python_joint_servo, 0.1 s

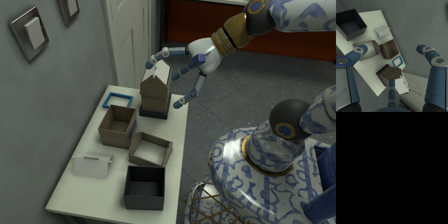R joints 25 -32 9 142 50 42 -4, 396 33 304, 67 26 -70, 61 -73 31, 119, tips 0 -68 147, 58 34 147, -58 34 147. Torso joints 473. Camera 290 451 656, 16 -66 -74, -95 -30 6
arm.servo_j([0.445, -0.555, 0.159, 2.476, 0.881, 0.724, -0.072])
arm.gripper.move(0.119)
arm.move_thumb(0.000, -0.068, 0.147)
arm.move_index(0.058, 0.034, 0.147)
arm.move_middle(-0.058, 0.034, 0.147)
torso.move(0.473)

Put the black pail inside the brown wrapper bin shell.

arm.servo_j([0.407, -0.505, 0.400, 2.437, 0.702, 0.614, 0.298])
arm.gripper.move(0.120)
arm.move_index(0.059, 0.034, 0.147)
arm.move_middle(-0.059, 0.034, 0.147)
